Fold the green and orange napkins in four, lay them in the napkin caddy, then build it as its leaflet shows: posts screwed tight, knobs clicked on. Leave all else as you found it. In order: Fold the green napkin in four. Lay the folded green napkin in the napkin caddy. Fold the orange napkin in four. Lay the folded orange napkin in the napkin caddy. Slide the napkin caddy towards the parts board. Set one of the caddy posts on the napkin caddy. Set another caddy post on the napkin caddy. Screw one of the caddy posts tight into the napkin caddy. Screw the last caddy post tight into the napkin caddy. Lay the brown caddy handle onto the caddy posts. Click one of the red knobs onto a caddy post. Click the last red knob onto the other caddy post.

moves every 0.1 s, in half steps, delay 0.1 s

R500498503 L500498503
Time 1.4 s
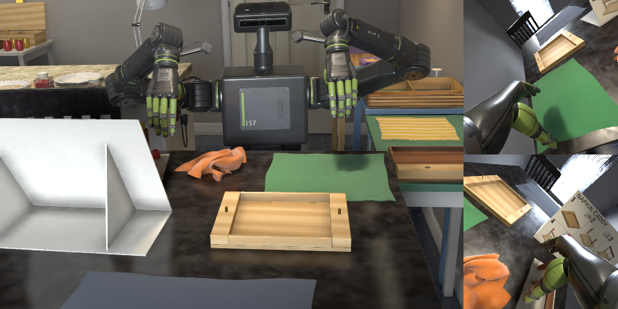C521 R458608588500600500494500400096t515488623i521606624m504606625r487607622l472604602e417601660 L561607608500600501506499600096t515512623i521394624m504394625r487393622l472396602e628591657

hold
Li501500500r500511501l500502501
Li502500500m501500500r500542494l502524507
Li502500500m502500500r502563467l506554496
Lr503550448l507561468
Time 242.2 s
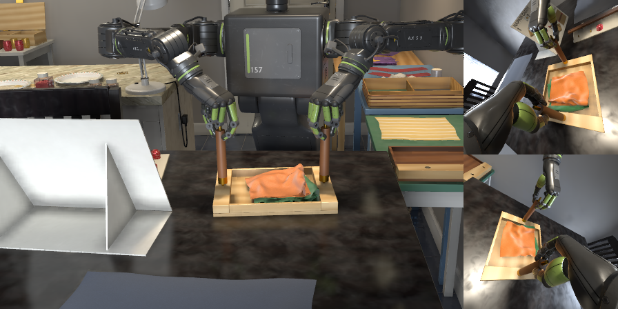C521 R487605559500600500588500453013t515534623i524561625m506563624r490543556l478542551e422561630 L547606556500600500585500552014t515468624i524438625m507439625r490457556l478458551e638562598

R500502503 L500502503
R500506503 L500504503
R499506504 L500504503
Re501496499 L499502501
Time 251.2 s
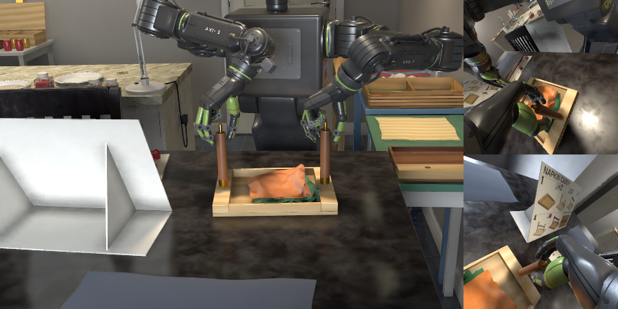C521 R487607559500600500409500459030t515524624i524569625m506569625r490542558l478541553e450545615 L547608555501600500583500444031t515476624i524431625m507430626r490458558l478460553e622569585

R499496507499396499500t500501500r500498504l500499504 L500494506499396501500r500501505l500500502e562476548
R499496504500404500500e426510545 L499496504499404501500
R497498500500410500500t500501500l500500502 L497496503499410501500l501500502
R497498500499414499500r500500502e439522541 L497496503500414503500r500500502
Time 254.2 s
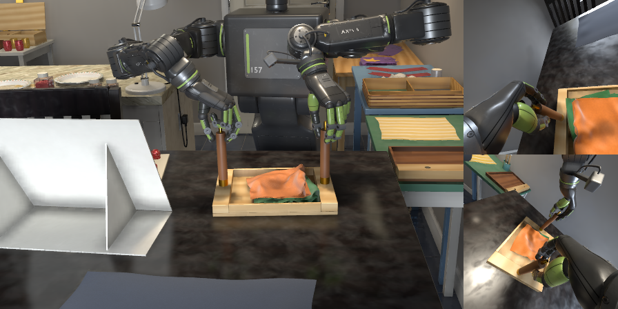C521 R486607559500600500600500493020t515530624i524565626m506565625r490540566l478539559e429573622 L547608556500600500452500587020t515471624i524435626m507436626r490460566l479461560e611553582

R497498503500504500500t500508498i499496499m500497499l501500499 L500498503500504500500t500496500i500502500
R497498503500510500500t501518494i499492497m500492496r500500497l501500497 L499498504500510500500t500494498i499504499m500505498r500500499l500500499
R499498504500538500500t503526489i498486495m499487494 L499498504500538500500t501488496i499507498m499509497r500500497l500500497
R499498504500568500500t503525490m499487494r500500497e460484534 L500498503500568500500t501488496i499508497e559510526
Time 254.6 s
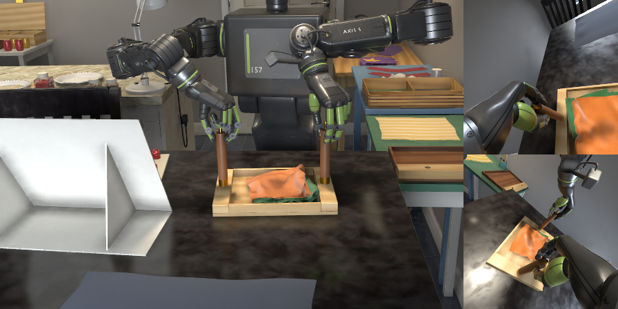C521 R486607559500600500599500485014t515534623i524563625m506563625r491540564l479539557e426573624 L547608556500600500458500591016t515468624i524437626m507437626r490460566l479461559e614553584

R500496503500582500500t503526489i497485495m499486494r500500497l500500498e459468538 L501496504500584500500t501488496i499509497m500509497r500500497l501500497
R500496503500584500500l500500498 L501496504500586500500r500500497l501499497
R500498503499584499500t503524490i498486495m500488495r499500497l500501498 L501498501500586500500t500485495i498509497m500509496r500500497
R500498503499586499500t503523491m500489495r499500497l500501498e493460513 L500498500499586501500t500482494i498509497m499509496r500500497l500500498e559514543
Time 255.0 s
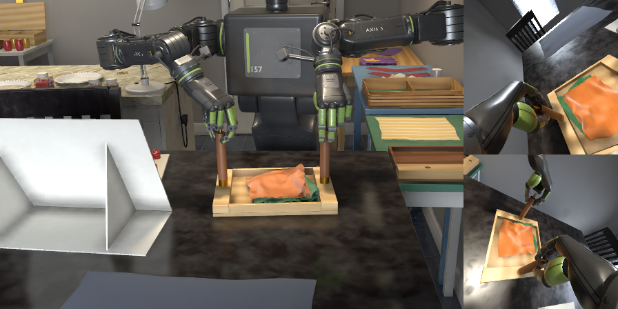C521 R486607559499600500579501438013t515534623i523563625m505562625r491540561l479539555e420567630 L547608556500600501510499600014t516468624i524438625m507439625r490460562l479461556e626556590

R500498503501586499500t503521492i498488496m500490496l500501498e507448501 L501496501499586501500r500500497l500500498
R500498503501584499500t503520492r500501498l500501498 L503498500499584501500l500500498
R501498501500584500500t502519493i498489496m500491496l500501498 L501498499500582500500t500483494r500499498l500499498
R501498501500582500500t502518493r500501499 L501498499500582500500
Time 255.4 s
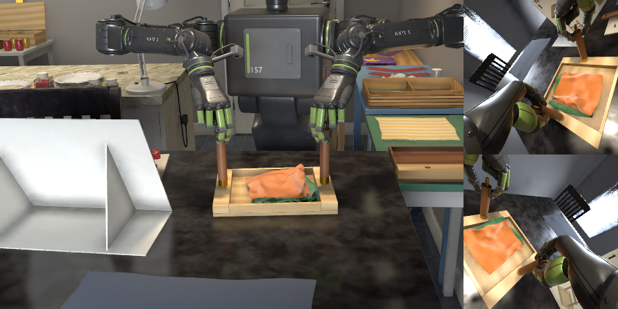C521 R487607559500600500519500402013t515534623i524563625m506562625r490541558l478541552e422557630 L547608556500600500573500568014t516467624i524438625m506439625r491460558l479460553e637560598

R499498501500582500500r500501499e548474463 L501498499500582500500
R499500501500584500500t502518494i498490497 L500498497500584500500r499499499l500499499e480532477
R499498501500586500500t502519493i498489496r500501499 L499498499500586500500e469554466
R497500500501596499500 L500500500503596500500t499484495r499499499
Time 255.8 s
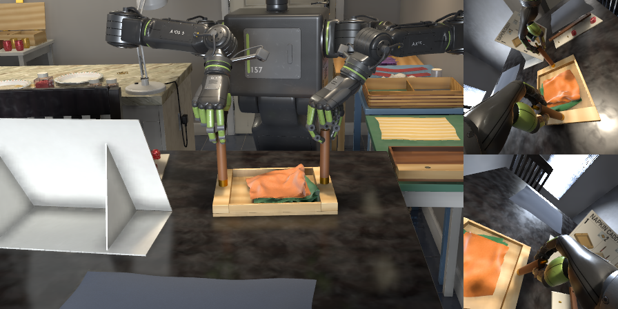C521 R487607559500600500459500409013t515534624i524563625m506562624r490542557l478542551e434552622 L547608556500600499599500512013t516467624i524438625m506439625r490459557l479459551e634567594

R497500500501608499500 L499500501503608497500
R497500500500610500500t503521492r500501499e596484458 L499500501501612499500
R496502501501602501500e596462472 L499500501501604499500t499485495r500498499
R497500503501570501500e568470486 L499500504501572499500
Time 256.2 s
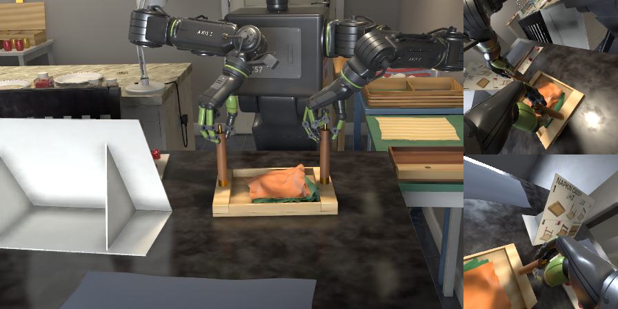C521 R487607559500600500407500464013t515533624i524562624m506561624r490542556l478542551e453548613 L548607556499600499579500439013t516467624i524438625m506438625r490459557l478459551e619570584

R496500501500530500500t503523492 L499500504503530497500
hold
L499500504500500497500
Rt503520492i498491497m500492497 Lt500487496i499508498m500508497
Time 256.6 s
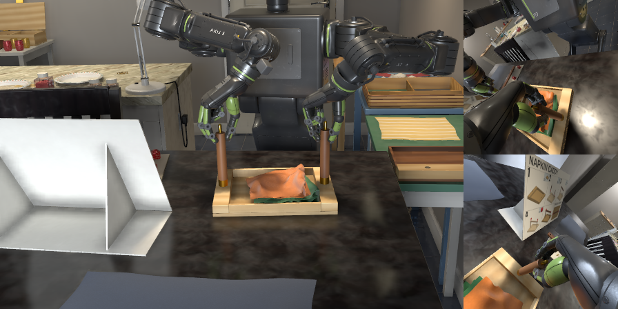C521 R487607559500600500401500485013t515533624i524562625m506561624r490543556l478542551e456547613 L548607556499600500564501423013t515467624i524438625m506438625r490457556l478459551e615570582

Rt501509497i499496499m500496499 Lt500494498i499503499m500504499
R496500501500496500500t500499500i500501500m500501500 L499500501500498500500t501500500i500499500m500499500
Rt500498500i500503500m500503500 L499500501500496500500t500502500i500497500m500497500
R497500503501494499500t500496500i500505500m500505500 L500500503500494500500t500504500i500495500m500495500
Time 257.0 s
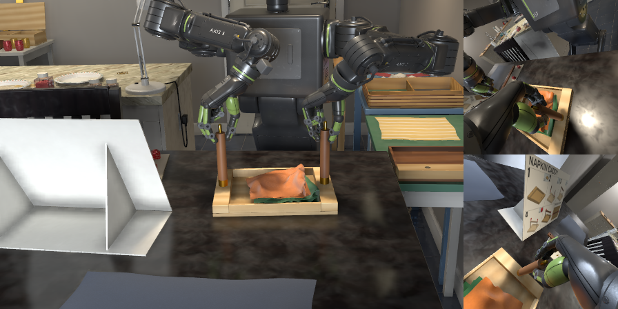C521 R487607559499600499401499484017t515531624i524562625m506562624r490543556l478542551e456547613 L547607556499600500564500424016t515469624i524437625m506437626r490457556l478459551e616570582

R497500503501470499500t500494500i500507500m500507500r500499502l500499502 L500498503500470500500t500507500i500493500m500493500r500501502l500501502
R499500504499436499500t500494500i500504501m500505501r500498506l500499503 L499498504500436500500r500502506l500502505
R500498506499408499500i500502501r500499504l501497504e431484532 L500496506500408500500i500497500m501497500r500501504l500501504
R501496507500392500500t501499500i499501500r500498504l501499505 L500494506500390500500r500503504
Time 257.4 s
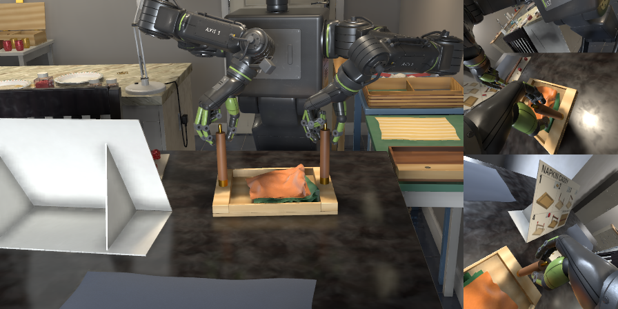C521 R487608558500600500412500453030t514524624i524569625m506569625r490541559l478540553e447545617 L547608555500600500586500449030t515475624i524430625m506430626r490459560l478460554e625571587

R499496507500392500500r500499505 L499494504499392501500r500502504l501500502
R499498504500402500500l500500503e422512546 L497496503499402501500e551484540
R497498500499410499500 L497496503499408501500l500500502
R497498500499412499500r500500502l500500502 L497496503500412503500r500499502l500500502
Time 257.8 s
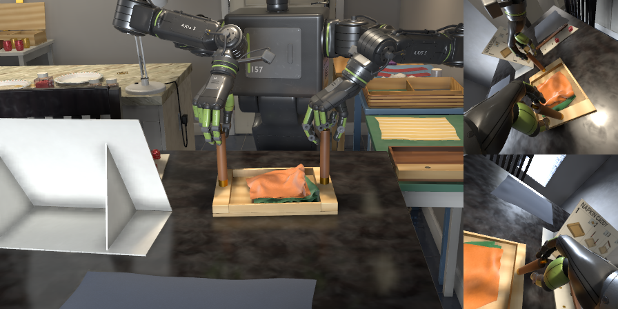C521 R487607559499600500468500405030t515524624i523570625m506569625r490540565l479539558e430546627 L548608556501600500597499523030t515476624i524430625m507430626r490461564l479460557e637568596

R497498503500414500500e450514538 L499496504500414503500
R497498503500416500500 L497496506499416501500
R499496501500420497500 L497496503499418501500l501500501
R497498500500420497500 L496496501500418500500
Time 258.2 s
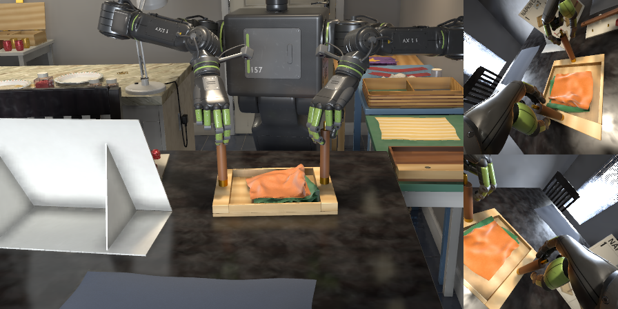C521 R487607559499600500523500403030t515524624i523570625m506569625r490540566l478539560e423549632 L548608556500600500570500571031t515476624i524430625m507430626r490460566l478460558e637566597

R497498500499420499500 L496496501500418500500
R497498500499418499500e500578480 L497498503500416500500l500501501
R500498500500416500500e514596469 L499498504500414500500
R499500501500414500500e533584456 L497498503501412499500
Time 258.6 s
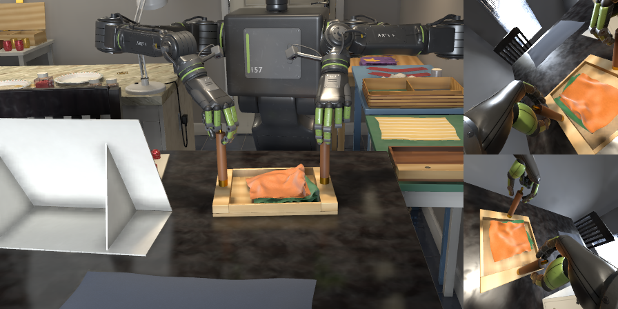C521 R486607559499600500574500433030t515524624i523570625m506569625r490540566l478539560e420561632 L547608556499600500516500599031t515476624i524430625m507430626r490460566l479461559e628563590

R499498501500408500500 L497500503501408499500e410474457
R499498501500422500500 L500498503501422499500e425458473
R500498503499460499500 L503496503500458497500
L501496504
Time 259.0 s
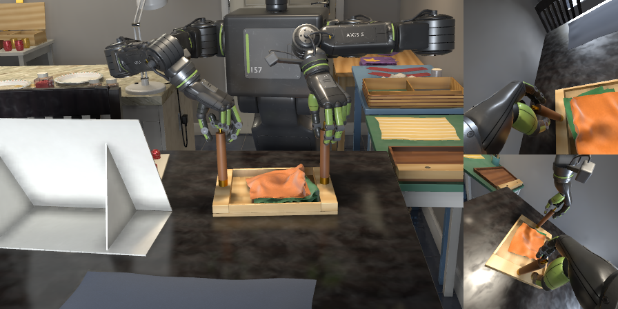C521 R486607559500600500599500489030t515524624i523570625m506569625r490540566l478539560e428572623 L547608556499600500455500590031t515476624i524430625m507430626r490460566l479461560e612558582

hold
R501498504500500503500
hold
hold
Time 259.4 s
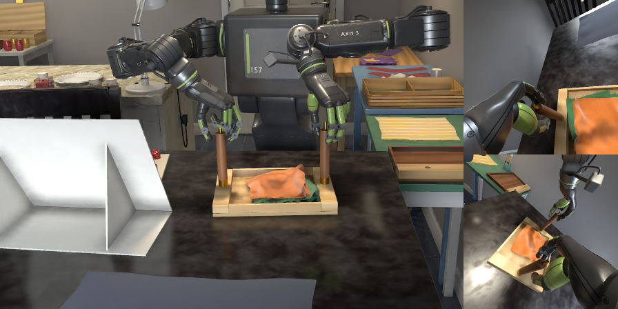C521 R486607559500600500600500494030t515524624i523570625m506569625r490540566l478539560e429572622 L547608556500600500450501587031t515476624i524430625m507430626r490460566l479461560e610556581

R499498501500502500500t500509500i500491500m500495500 L500498503500502500500t500491501i500505500m500506500e501494501
L500498503e503488503
R500498503500504500500t500504500i500496500m500495500 L500498503500504500500t500496500i500505500m500506500e500488503
R500498503t500503500i500502500m500495500 Lt500497500i500505500m500505500e503488503
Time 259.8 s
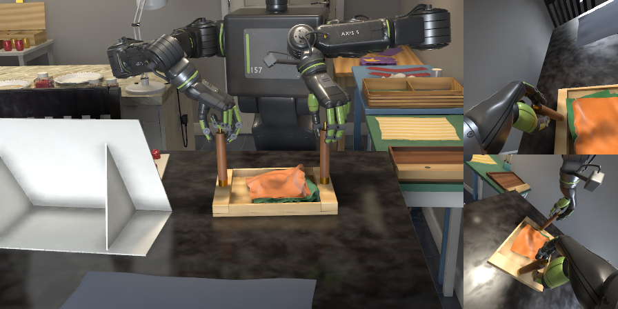C521 R486607559500600500600500494020t515530624i524564625m506566625r490540566l478539560e429572622 L547608556500600500451500587021t515470625i524434625m507434626r490460566l479461560e611555582

R499498501500504500500t500504499i500497499m500497499 L501496501500502500500t500498499i500501500m500501499
R499498501499510499500t501512496i499492498m500494497r500500497l500500497 L500498503500508500500t501490497i499503499m500504498r500500499l500499499
R499498504499538499500t501513496m500493497l501500497 L500498503500538500500t502484495i499505498m499506497r500500497l501500497
R499498504500568500500t501514495i499492498m500493497r500500497 L500498503500570500500t502484495i499506498l501500497
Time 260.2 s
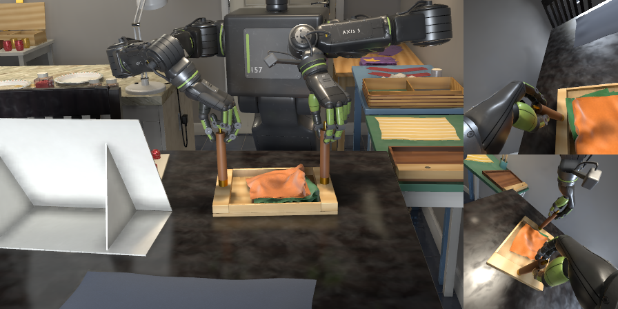C521 R486607559500600500599500485015t515533624i524563625m506563625r490540565l478539558e426572625 L547608556500600500458500591015t515468624i524437625m507437625r490460565l479461559e614554583

R500496503500582500500t502517494i498490497m499491496r500500497l501501498e460472537 L501496501500584500500t501483494i499507497m500507497r500500497l501500497
R500498503500584500500t502519493i498489497m499490496r500500497l501500498 L501496501500586500500t501481493i499508497m500508496r500500497l501500497
R500498503500584500500t503522491i498488496m499489495r500500497l500500498 L501496501499586501500t501479492i498510497m500510496r500500497
R500498503499584499500t503524490i498487496m500488495r500500497l500500498e493460513 L501498501499586501500t501477491i498511496m500511495r500500497l500500498
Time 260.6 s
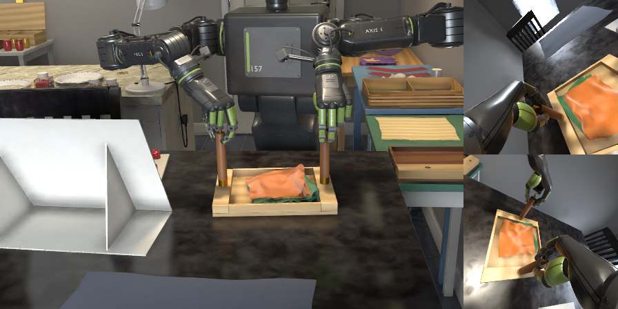C521 R486608559500600500574500432014t515534623i524562625m506562625r491540561l479540555e419566631 L547608556501600500518499598014t516466624i524437625m506437625r490460561l479461555e630558591

R500498503499586499500t503523490i498487495m500489495l500500498e506448503 L501496501500586500500i498512496r500499497l500500498
R500498503501586499500i497486495m500488495r500501497l500501498 L499496501500586500500l500499498
R500498503501586499500t503522492i497487496m500489496l500501498 L500498500501586501500r500499498l500499498
R499498501500586500500t503521492 L500498500501584501500i498511497m499511496
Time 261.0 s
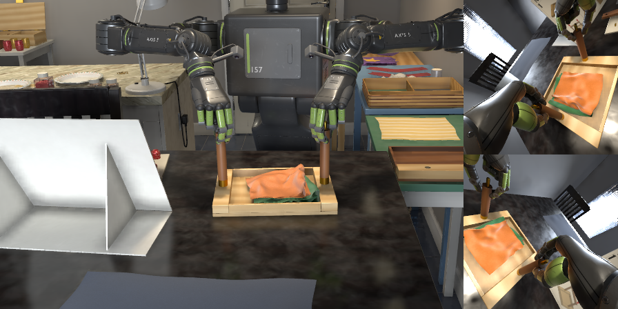C521 R487607559500600500527500404013t515534623i524562625m506562625r491540558l479540553e421558631 L548608556501600500568499574013t516466624i524437625m507437625r490460558l479461553e637562597

R499498501500586500500m500490496r499501499l500501499e551474461 L500498500500586500500t500478492i498510497m499510496r499499499l500499499
R499500501500588500500t502519493i498488496m500491496l500501499 L499498501500588500500e476528476
R499500501500590500500t501511497i499493498m500495498r499501499 L497498500500590500500t500480493i499510497r500499499l500499499e465550465
R499500501501600499500m500496498r500502499 L499500501501600499500t500482493m500509496r500499499l500499499
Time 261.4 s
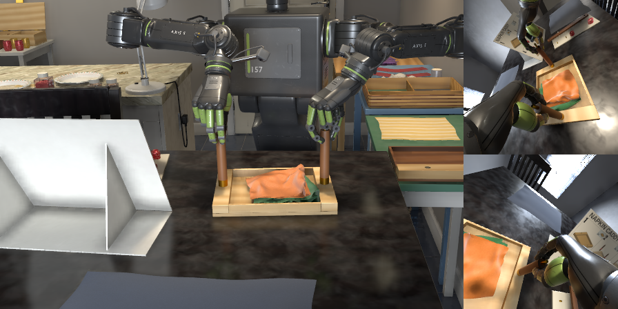C521 R487607559500600499464500407013t516533624i524562625m506562625r490541557l478542551e431553624 L548608556501600499598500518013t515466624i523437625m506437625r490459557l478459552e636566596

R497500500501610499500t500510497i499494498e589496451 L497500503501612499500i499509497
R497502503503608500500t501512497m500497499e598472462 L496500504501612499500t499484494m500508497r500499499
R497502503501596501500t502514496i499494498m500496499e595462473 L496500504501598499500
R497500503500562500500t503518494i499492498m500494498 L497500506501562499500t500483494
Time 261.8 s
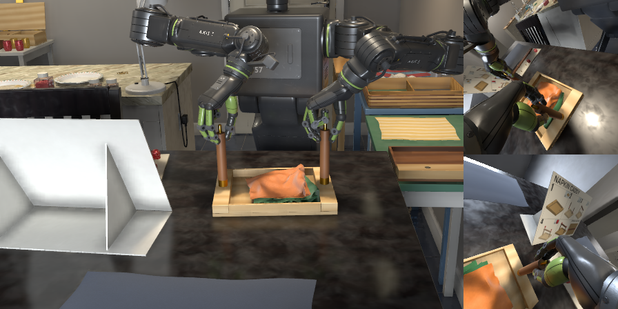C521 R487607559500600500406500467014t515532624i524561625m506562625r490543556l478542551e454548613 L548608555499600499577500437013t515466624i524437625m506437625r490458556l478458551e618572583

R496500504500524500500t503519493i498492497 L497500506500526497500
Rt503518494 L497498506500506497500t501482494m500509497
Rt503517495
Rt502513496i499494498m500496498 Lt501485495i499506498m500507497
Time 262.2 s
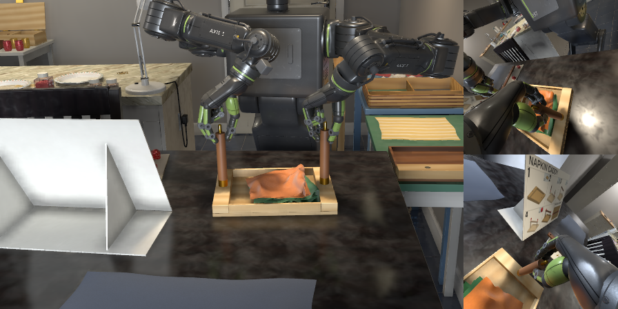C521 R487607559500600500401499485014t515532624i524561625m506562625r490543556l478542551e456547613 L548608555499600500564500423013t514466624i524438625m506437625r490457556l478458551e615572582

Rt501505499i500498500m500498500 Lt500494498i500502499m500503499
R497500503501496499500t500499500i500501500m500501500 L499500504501498499500t500501500i500499500m500499500
Rt500497500i500503500m500503500 L499500504500496500500t500503500i500497500m500497500e501494499
R499502504500492500500t500496500i500505500m500505500 L499500504500492500500t500504500i500495500m500495500
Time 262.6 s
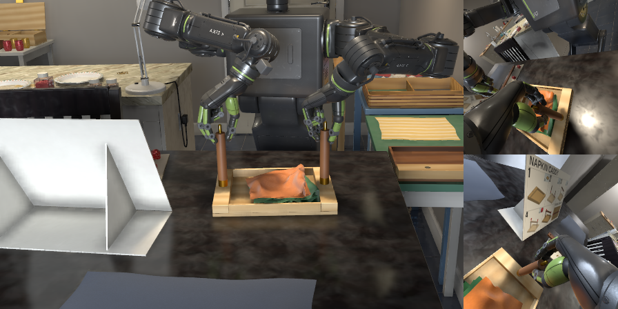C521 R487607559500600500401500484017t515530624i524562625m506562625r490543556l478542551e456547613 L547608555500600500564500424016t514468624i524437624m506436625r490457556l478458551e615572582

R499500504499464499500t500494500i500507500m500507500r500499502l500500502 L500498503499464499500t501508500i500493501m500493500r500502503l500501501
R499498504499430499500r500498506l500499504e450486524 L500498503499430499500t501507500i500496501m500496500r500502506l501502505
R499496504500402500500r500499505l501497504 L501494504499402501500t501504500r500501504l500502504
R500496506500390500500t500499500r500499503l501498505e418490545 L501494504499388501500r499499505l501501506e578490553
